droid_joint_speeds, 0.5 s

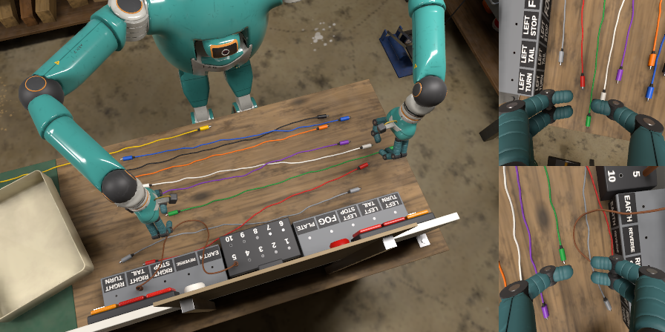R joints 106 75 -79 84 -74 74 -143, 600 -281 95, 15 21 -97, 98 -12 13, 22, tips 0 -20 129, 12 19 130, -12 19 131. L joints 125 83 -108 83 -57 68 -159, 574 346 114, 13 -24 -96, -99 -8 -11, 22, tips 0 20 130, 12 -19 131, -12 -19 131. Torso joints 419. Base. Camera 879 -145 1110, -33 11 -94, 29 96 1

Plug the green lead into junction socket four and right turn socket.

[0.01, -0.26, -0.17, 0.07, -0.25, 0.22, 0.10, 0.82, 0.000, 0.000, 0.000, 0.000, 0.000, 0.000, 0.000, 0.000, 0.000, -0.19, -0.07, -0.11, -0.08, -0.33, 0.07, -0.17, 0.83, 0.000, 0.000, 0.000, 0.000, 0.000, 0.000, 0.000, 0.000, 0.000, 0.000, 0.000, 0.000, 0.000]
